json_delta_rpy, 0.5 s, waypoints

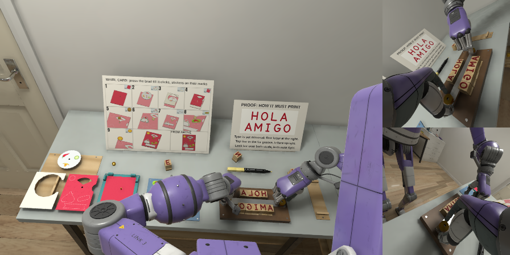R 433 -81 46, 0 0 -100, -37 93 0, 18, tips 15 24 124, 15 70 125, 7 43 74, -10 41 66. L 431 112 46, 0 0 -100, -81 58 0, 18, tips 14 -24 124, 15 -70 125, 6 -43 73, -10 -40 66. Base. Camera -17 260 894, 67 -1 -74, 4 -100 5

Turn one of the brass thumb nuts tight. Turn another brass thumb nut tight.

{"right": {"position": {"x": -0.2, "y": 1.2, "z": -3.9}, "rotation": {"roll": -0.2, "pitch": -0.3, "yaw": 63.5}, "grip": 0.11, "thumb": {"thumb_x": 0.0, "thumb_y": 4.5, "thumb_z": 0.0}, "index": {"index_x": 0.0, "index_y": -3.5, "index_z": 0.0}, "middle": {"middle_x": -0.1, "middle_y": -0.6, "middle_z": -0.7}, "ring": {"ring_x": 0.0, "ring_y": 0.0, "ring_z": 0.1}}, "left": {"position": {"x": 1.8, "y": 0.9, "z": -3.7}, "rotation": {"roll": -0.2, "pitch": 0.0, "yaw": 64.0}, "grip": 0.12, "thumb": {"thumb_x": 0.5, "thumb_y": -3.5, "thumb_z": 0.0}, "index": {"index_x": 0.0, "index_y": 4.5, "index_z": 0.0}, "middle": {"middle_x": -0.1, "middle_y": -0.1, "middle_z": -0.1}, "ring": {"ring_x": 0.0, "ring_y": 0.0, "ring_z": 0.1}}, "base": {"forward": 0.0, "left": 0.1, "turn_left": 0.0}}
